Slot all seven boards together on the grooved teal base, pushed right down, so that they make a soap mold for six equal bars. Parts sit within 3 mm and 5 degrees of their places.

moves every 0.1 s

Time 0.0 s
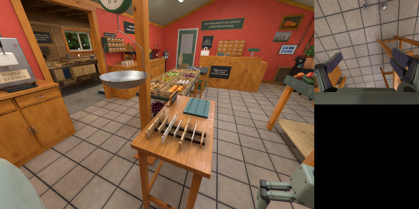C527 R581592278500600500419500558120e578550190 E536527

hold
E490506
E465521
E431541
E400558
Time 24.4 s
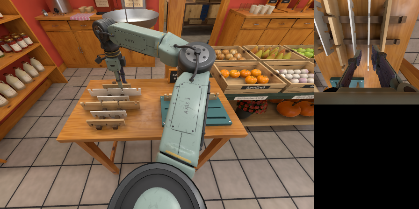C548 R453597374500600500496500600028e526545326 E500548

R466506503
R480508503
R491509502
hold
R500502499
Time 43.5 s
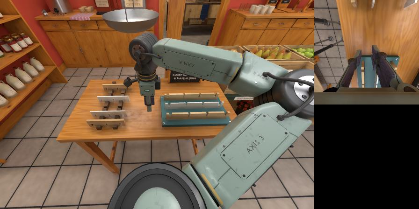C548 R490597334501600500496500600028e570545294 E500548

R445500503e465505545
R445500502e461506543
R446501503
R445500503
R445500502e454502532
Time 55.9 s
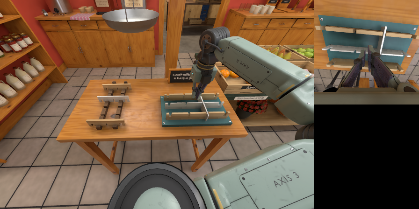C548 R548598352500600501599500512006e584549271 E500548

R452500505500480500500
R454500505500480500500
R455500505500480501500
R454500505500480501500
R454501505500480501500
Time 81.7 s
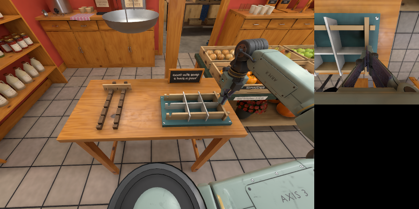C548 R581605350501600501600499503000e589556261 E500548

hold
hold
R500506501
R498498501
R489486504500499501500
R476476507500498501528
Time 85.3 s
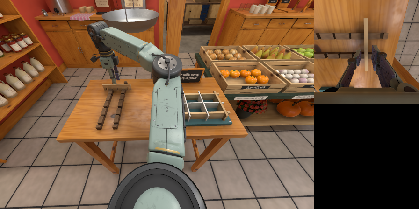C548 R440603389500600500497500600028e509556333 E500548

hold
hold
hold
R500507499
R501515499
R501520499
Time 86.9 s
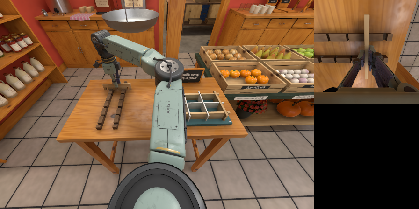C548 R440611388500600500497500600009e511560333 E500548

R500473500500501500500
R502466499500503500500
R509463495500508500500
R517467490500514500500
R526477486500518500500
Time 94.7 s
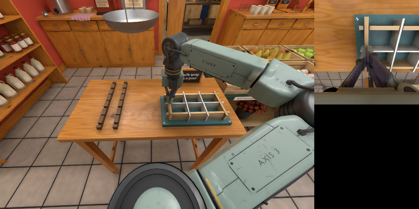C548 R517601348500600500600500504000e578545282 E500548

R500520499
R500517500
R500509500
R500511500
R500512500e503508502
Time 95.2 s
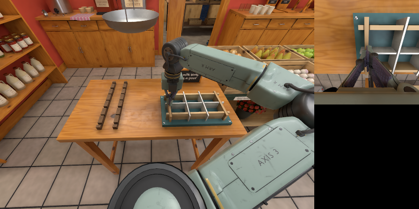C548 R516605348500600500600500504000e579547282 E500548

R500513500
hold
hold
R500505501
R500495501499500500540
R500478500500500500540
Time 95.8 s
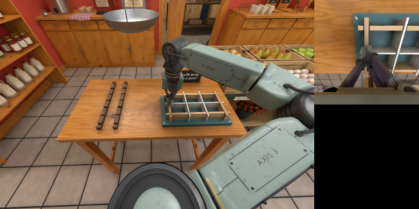C549 R517604347500600499600500504001e579548282 E500548

R500461497500500500540
R501455487500500500540
R501461477500500500540
R501468467500500500540
R501474464500500500540
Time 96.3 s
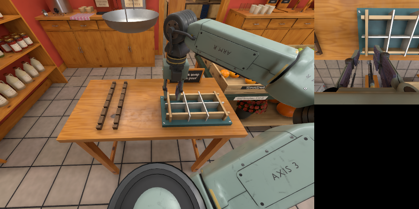C548 R517584337500600501600500504043e579539274 E500548

R501481470499500500540
R501487480499500500540
R500494490499500500540
R500499496499500500540
R500501500499500500540
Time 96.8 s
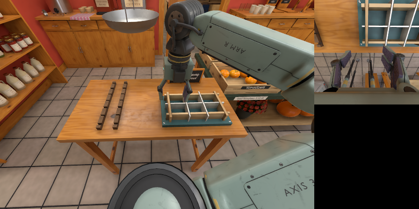C548 R517580330500600500600500504087e580537267 E500548

R500501501500500500537
R500500500
hold
hold
hold
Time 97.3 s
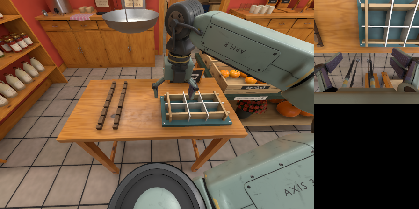C548 R517580330500600500600500504120e580537267 E500548

hold
hold
hold
hold
hold
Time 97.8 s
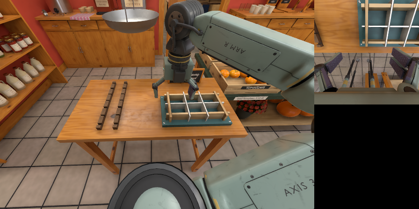C548 R517580330500600500600500504120e580537267 E500548

hold
hold
hold
hold
hold
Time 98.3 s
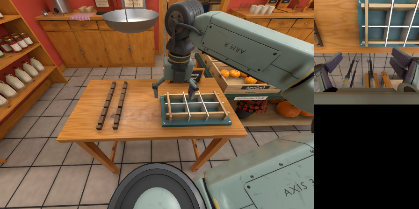C548 R517580330500600500600500504120e580537267 E500548

done
